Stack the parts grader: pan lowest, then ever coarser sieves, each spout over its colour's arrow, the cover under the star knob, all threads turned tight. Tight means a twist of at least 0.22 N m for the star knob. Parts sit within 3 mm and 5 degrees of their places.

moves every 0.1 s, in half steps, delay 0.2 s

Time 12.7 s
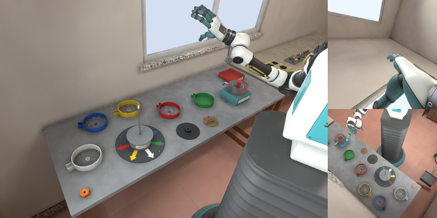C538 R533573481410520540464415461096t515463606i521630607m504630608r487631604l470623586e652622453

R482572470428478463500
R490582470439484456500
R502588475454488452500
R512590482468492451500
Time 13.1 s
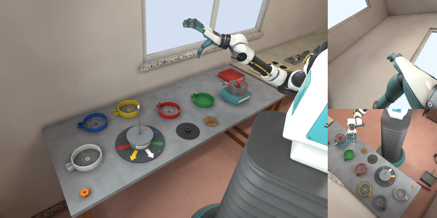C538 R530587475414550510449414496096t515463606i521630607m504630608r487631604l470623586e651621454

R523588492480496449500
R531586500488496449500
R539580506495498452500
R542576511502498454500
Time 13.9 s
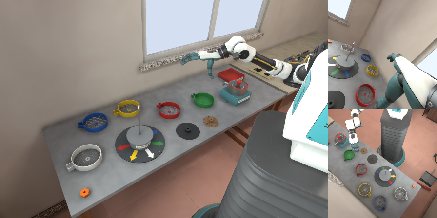C538 R544623474463593493407464508096t515463606i521630607m504630608r487631604l470623586e658613459

R545538515508498469500
R541532514507498473500
R536524511506498476500
R529518509503496481500
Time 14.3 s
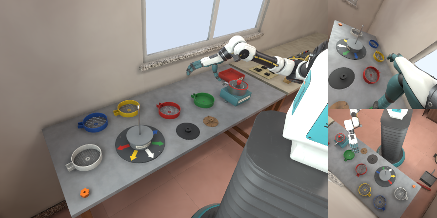C538 R556633478487599498401488504096t515463606i521630607m504630608r487631604l470623586e661608461

R522512506502498485500
R516508506503498489500
R509504502
R502500499501500498500
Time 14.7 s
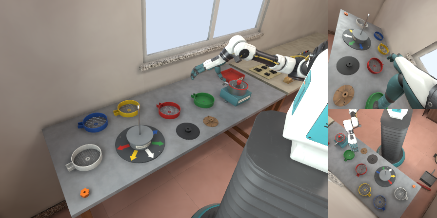C538 R561636480498600499400498502096t515463606i521630607m504630608r487631604l470623586e662606462

R499498498
hold
hold
hold
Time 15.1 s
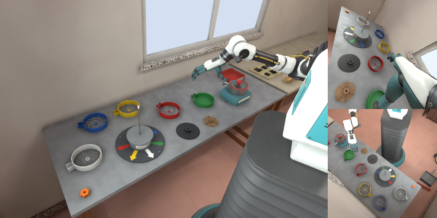C538 R562637481500600500400500502096t515463606i521630607m504630608r487631604l470623586e662606462

hold
hold
R495496495
hold
R497496497
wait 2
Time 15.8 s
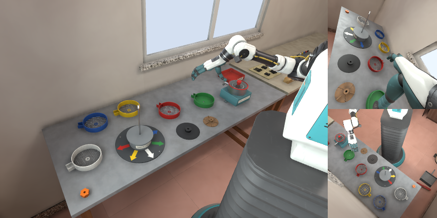C538 R562637480500600500400500502096t515463606i521630607m504630608r487631604l470623586e661607462

hold
B499499502
B498495506
B496491512
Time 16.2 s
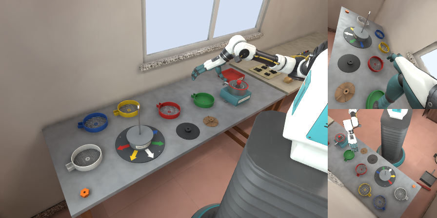C538 R562637481500600500400500502096t515463606i521630607m504630608r487631604l470623586e662606462

B493486518
B491482524
B489477529
B488474533
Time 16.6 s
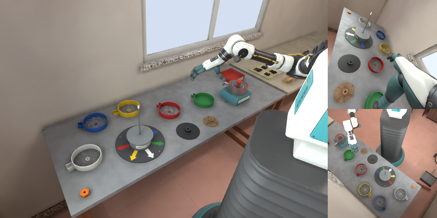C538 R561637481500600500400500498096t515463606i521630607m504630608r487631604l470623586e662606466

B486471537
B485468541
B484465546
B483463548
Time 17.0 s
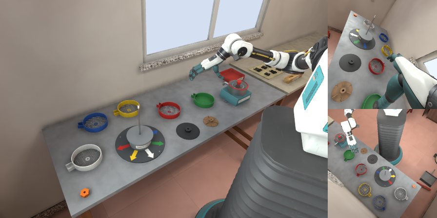C538 R559637483500600500401500488096t515463606i521630607m504630608r487631604l470623586e661606477

B482462549
B482460551
B482460552
B482459552
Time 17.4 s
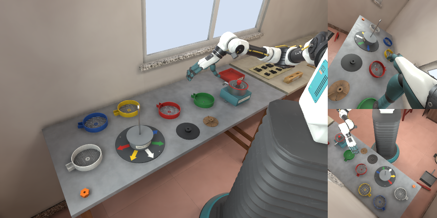C538 R556637485500600500403500474096t515463606i521630607m504630608r487631604l470623586e657606492

B482460552
B482461551
B483463548
B484464545
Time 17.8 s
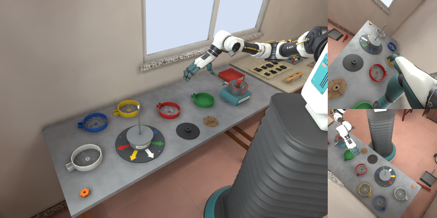C538 R552637486500600500409500458096t515463606i521630607m504630608r487631604l470623586e649606513

B485467542
B486471539
B488474534
B489477530
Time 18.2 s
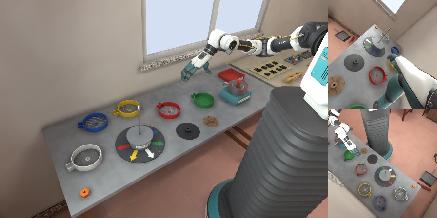C538 R548637487500600500416500446096t515463606i521630607m504630608r487631604l470623586e641606526

B491481525
B492485520
B495490513
B497494508
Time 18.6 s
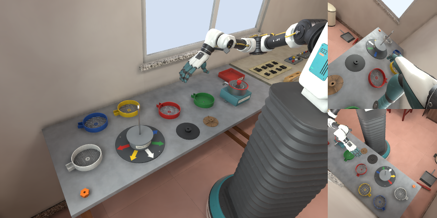C538 R546637487500600500420500441096t515463606i521630607m504630608r487631604l470623586e637607532

hold
hold
hold
hold
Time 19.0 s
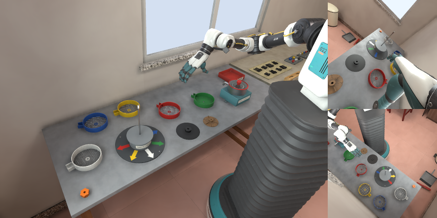C538 R546636487500600500421500439096t515463606i521630607m504630608r487631604l470623586e635607534

hold
R501486487495488495500
R501476481489476490500
R490482509486468485500
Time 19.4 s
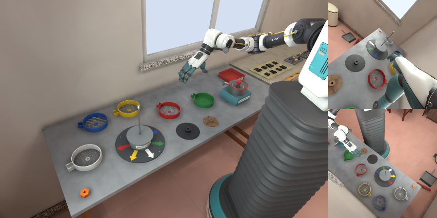C538 R546636486501600499422500437096t515463606i521630607m504630608r487631604l470623586e634606534

R482500550486466485500
R494520578486466485500
R517534587488466485500
R541548584489466482500
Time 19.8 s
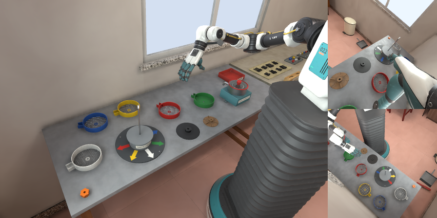C538 R544636493512599491439500421096t515463606i521630607m504630608r487631604l470623586e628603534

R557556574491468482500
R567564563491470484500
R570572554494470485500
R569580542496472485500
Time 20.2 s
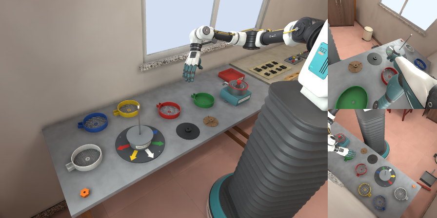C538 R553645507524596488456500410096t515463606i521630607m504630608r487631604l470623586e628601535

R564586530496476486500
R551592520497480488500
R538594511499482488500
R521584503500486492500
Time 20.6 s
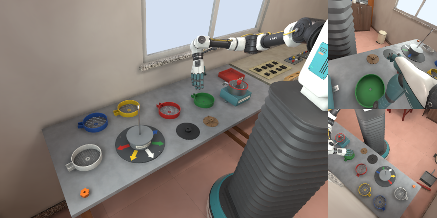C538 R567665517537593489474499403096t515463606i521630607m504630608r487631604l470623586e630608531

R510568499500490494500
R503538497
hold
hold
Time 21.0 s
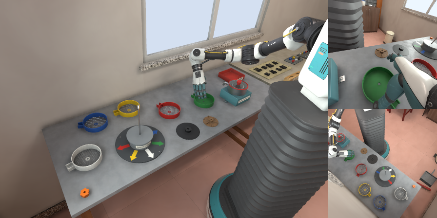C538 R571679517542590491481499402096t515463606i521630607m504630608r487631604l470623586e626617523

hold
hold
hold
R502496499
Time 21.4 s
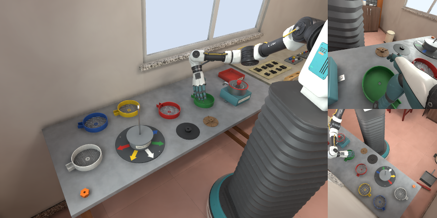C538 R571679517542591492481500402096t515463606i521630607m504630608r487631604l470623586e625618522

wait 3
R501526496
R502554493
R502560491
R501542496
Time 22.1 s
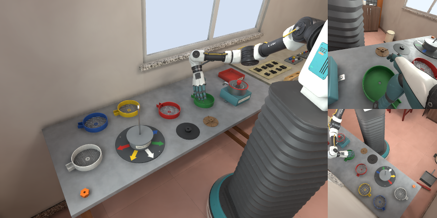C538 R571683517542591492481500402096t515463606i521630607m504630608r487631604l470623586e623620519

R501520498
hold
hold
hold
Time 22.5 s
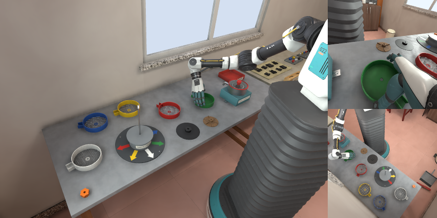C538 R571691517542590492481500402096t515463606i521630607m504630608r487631604l470623586e621622515

Rt500505505i500495505m500495505r500495504l502495506
hold
Ri500494505r500495504l502495506
Rt500503503i500493505m500495504r500496504l501495505
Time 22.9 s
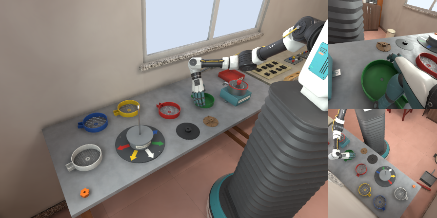C538 R571691517542591492481500402096t515466608i521628610m504628610r487629606l471620589e621622515

Rt500503502i500498501m500495504r500496504l500495504
Rt500503502m500495504r500496504l500495504
Rt500503502m500495504r500494504l500495504
Rt500503502i500501499m500495504r500494504l500495504
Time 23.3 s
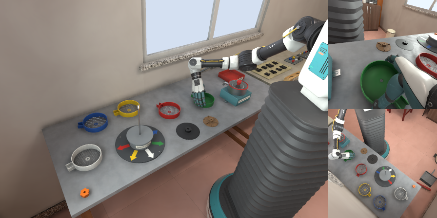C538 R571691517542591492481500402096t515470612i521622614m504623615r487624611l472614595e621622515

Rt500503502m500497502r500494504l500495504
Rm500498500l500498502
Rt500504502i500497502m500497500l500504497
Rt500509504i500494503m500495501
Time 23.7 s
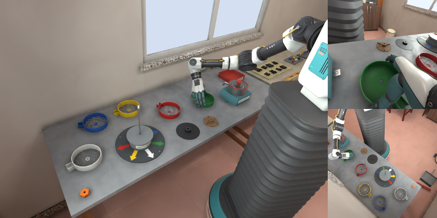C538 R571691517542591492481500402096t515473615i521623612m504619619r487616616l472608600e621622515

Rt500512505i499492504m500494502r500497501
Rt499510504m500493502r500496501
Rt499512505i499493504m500491503r500495502l500499500
Ri500493504r501496501
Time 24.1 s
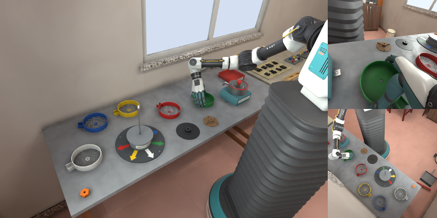C538 R571691517542591492481500402096t516477616i521620614m504618618r487616617l472611598e621622515

Rr501497501
Rt498511504r501497501
hold
R501492498
R499462498
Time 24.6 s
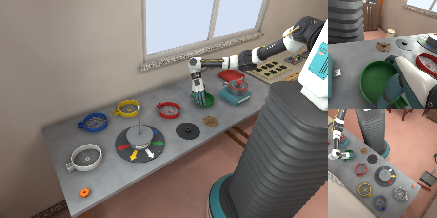C538 R571691517542591492481500402096t516477617i522620615m504618619r487615617l473607600e621622515

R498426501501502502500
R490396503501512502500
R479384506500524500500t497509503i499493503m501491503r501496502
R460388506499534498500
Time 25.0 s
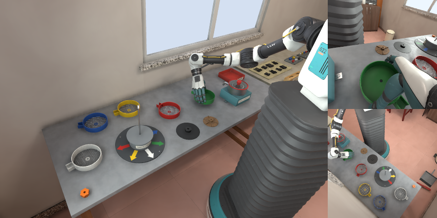C538 R570682517541591492480500402096t516478617i522620615m504618619r487615617l473608600e624620519

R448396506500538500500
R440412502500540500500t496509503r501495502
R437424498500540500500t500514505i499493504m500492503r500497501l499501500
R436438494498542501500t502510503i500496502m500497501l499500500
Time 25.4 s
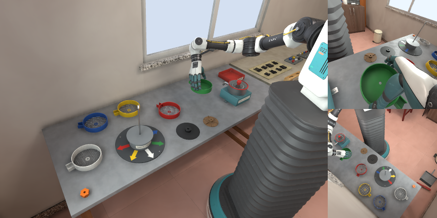C538 R560659518538591482455501411096t513485620i521614618m505610622r488612618l473607600e627606532

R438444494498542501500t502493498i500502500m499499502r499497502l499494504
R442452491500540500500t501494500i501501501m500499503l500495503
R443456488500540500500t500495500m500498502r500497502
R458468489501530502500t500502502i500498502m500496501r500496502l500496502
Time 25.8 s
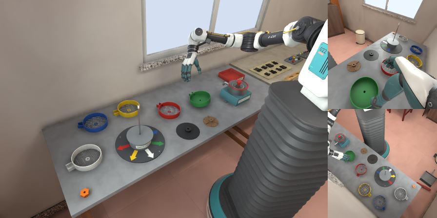C538 R549649517532590472434500425096t515487621i521612619m504608623r487610620l472604602e625603533

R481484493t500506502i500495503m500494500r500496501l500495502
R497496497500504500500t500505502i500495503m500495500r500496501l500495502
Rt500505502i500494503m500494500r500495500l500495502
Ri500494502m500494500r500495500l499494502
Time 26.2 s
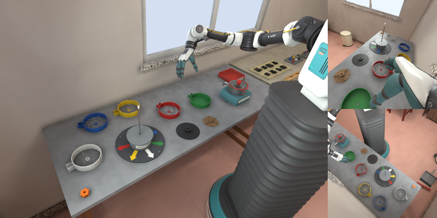C538 R541644515527591467422500437096t515489623i521609622m504602625r487605622l473594607e624602533

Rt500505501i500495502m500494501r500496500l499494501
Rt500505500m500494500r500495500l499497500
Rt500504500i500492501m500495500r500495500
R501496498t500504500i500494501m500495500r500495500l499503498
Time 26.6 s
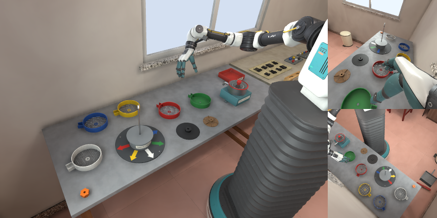C538 R541644515527590467422500437090t515495625i521604625m504595626r488599622l473583611e624602533

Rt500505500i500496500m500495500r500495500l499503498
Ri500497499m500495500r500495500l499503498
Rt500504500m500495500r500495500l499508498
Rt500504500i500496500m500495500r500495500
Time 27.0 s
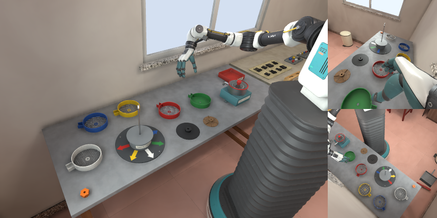C538 R541644515527591467422500437077t515500625i521596626m504589625r488592622l473582611e624602533

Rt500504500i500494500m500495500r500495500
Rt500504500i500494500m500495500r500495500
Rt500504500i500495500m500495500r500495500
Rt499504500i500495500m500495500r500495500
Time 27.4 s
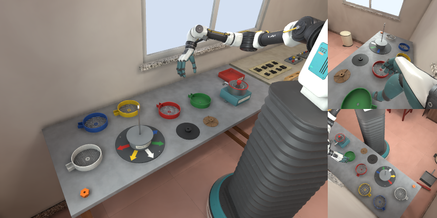C538 R541644515527591467422500437068t515504625i521590625m504584625r488587622l472590609e624602533

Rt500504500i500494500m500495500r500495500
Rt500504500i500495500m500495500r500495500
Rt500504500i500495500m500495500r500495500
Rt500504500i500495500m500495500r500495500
